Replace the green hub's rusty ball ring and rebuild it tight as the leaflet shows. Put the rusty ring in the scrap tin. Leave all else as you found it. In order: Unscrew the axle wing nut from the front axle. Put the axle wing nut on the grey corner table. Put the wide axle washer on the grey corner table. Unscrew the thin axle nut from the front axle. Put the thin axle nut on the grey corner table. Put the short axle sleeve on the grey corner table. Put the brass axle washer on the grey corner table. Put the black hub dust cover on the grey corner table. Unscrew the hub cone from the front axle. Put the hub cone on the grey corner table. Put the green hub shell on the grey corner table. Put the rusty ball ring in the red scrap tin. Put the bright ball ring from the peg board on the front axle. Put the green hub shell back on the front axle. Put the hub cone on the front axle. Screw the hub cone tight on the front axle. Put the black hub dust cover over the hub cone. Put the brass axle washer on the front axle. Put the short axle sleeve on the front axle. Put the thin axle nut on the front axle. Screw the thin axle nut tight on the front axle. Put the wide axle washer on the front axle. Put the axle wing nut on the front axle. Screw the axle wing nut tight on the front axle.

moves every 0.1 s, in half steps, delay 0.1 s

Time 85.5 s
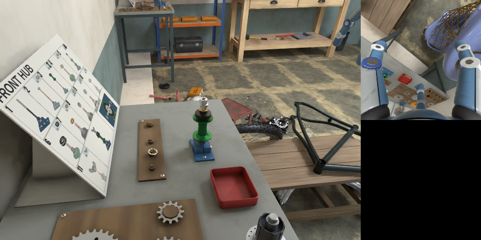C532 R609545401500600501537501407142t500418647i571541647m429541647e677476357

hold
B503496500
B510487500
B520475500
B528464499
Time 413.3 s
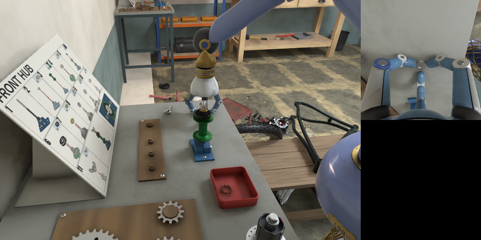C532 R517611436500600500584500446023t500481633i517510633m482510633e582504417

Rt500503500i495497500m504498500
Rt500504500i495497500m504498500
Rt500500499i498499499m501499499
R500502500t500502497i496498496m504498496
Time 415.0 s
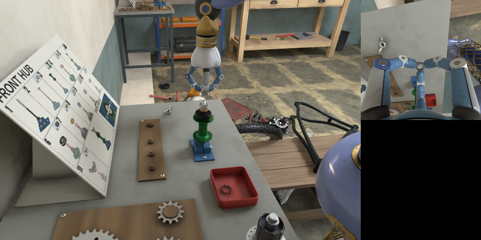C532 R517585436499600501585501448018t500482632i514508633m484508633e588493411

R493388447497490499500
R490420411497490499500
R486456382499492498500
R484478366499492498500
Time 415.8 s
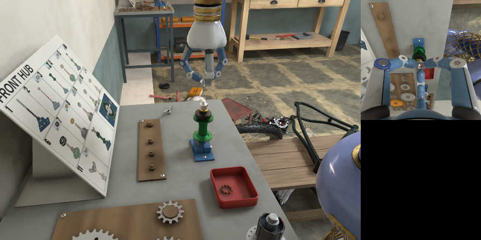C532 R514565397500600501591500458018t500482632i514508633m484508633e591477390

R498530475
R498526494
R500514500
R500506500
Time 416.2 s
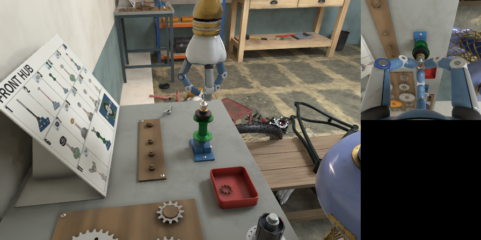C532 R513570392500600500591500459018t500482632i514508633m484508633e589477389

hold
hold
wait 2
R500504500
R499506498
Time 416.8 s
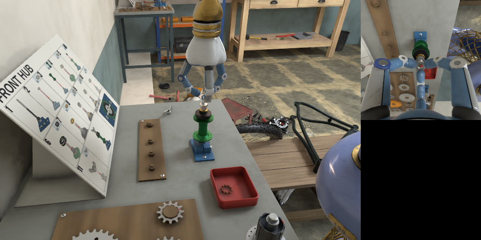C532 R513571392500600500591500459018t500482632i514508633m484508633e589477390

R499508498
R500508500
R500510500
R500508500
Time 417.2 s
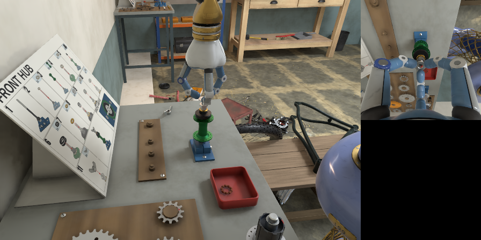C532 R513572392500600500591500459018t500482632i514508633m484508633e588478390

R502506499
hold
R500500500
hold
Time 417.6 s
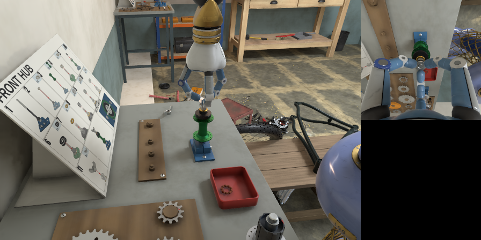C532 R513574392500600500591500459018t500482632i514508633m484508633e588478390

hold
hold
R500506500
R500510500t500502499i496498498
Rt500501499i499499499m502499499
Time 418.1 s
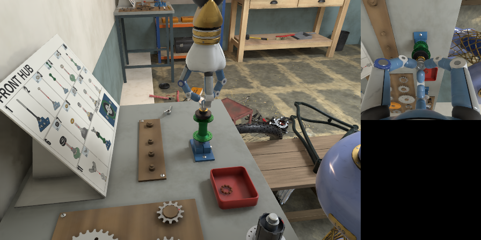C532 R513574392500600500591500459018t500482632i514508633m484508633e587478391

R500502500t500499500i501500500m499500500
Rt500498500i501501500m499501500
Rt500497500i502501500m498501500
Rt500494500i506504500m495503500
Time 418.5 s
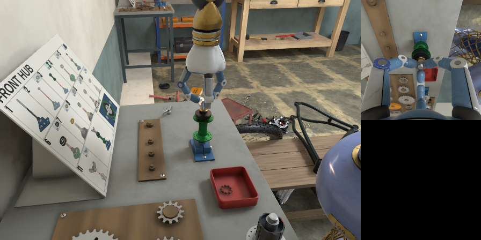C532 R513575392500600500591500459020t500481633i515508633m484509633e587478391

Rt500493500i508505500m493504500
hold
hold
Rm499501500
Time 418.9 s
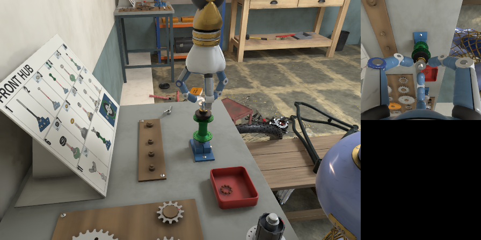C532 R513575392500600500591500459035t500474633i522513633m478512633e587478391

hold
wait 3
R500476500
R498456505t500498500i502501500m498501500
R486452529500502500500t500496500i504502500m496503500
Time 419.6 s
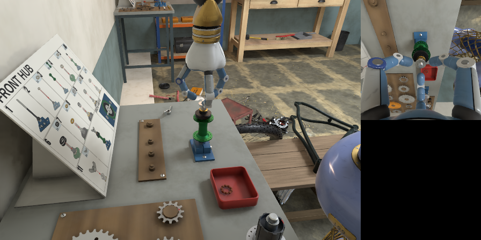C532 R513572392500600500591500459037t500473633i523513633m477513633e588478390

R470464560t500496500
R455484590499504498500
R445500609500504500500
R441510619500506500500e448568562
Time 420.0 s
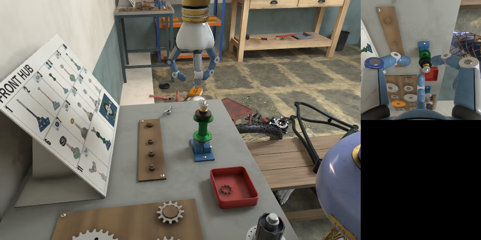C532 R506566405500600499590499457045t500469632i527515633m473516633e585481394

R441512619503506501500e443574556
R441520619503506501500
R443530614503506501500
R454562593
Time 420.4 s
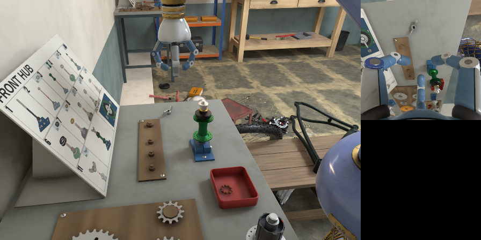C532 R494569430500600499589499454046t500469632i527515633m473516633e573496406

R467594568504504500500
R482612535
R493614514503504503500
R498594501
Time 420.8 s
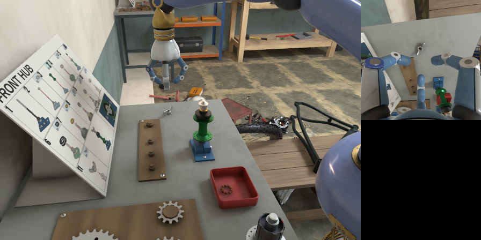C532 R488588442501600499587499451046t500469633i527515633m473516633e562513411

R502570499501500502500
R499542498
R500522500
hold
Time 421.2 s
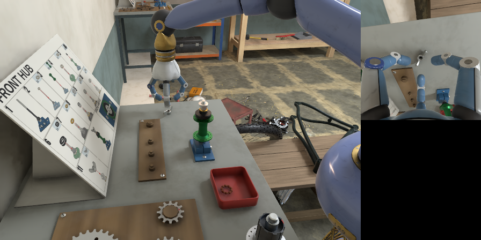C532 R488601442500600500587500451046t500469633i527515633m473516633e561518413

R500502500
hold
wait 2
R499524498
R500546496500498500500
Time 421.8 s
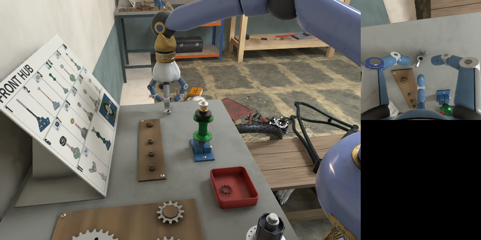C532 R488601442500600500587500451046t500469633i527515633m473516633e561519413

R500548496
R501532497
R500514500
R500504500
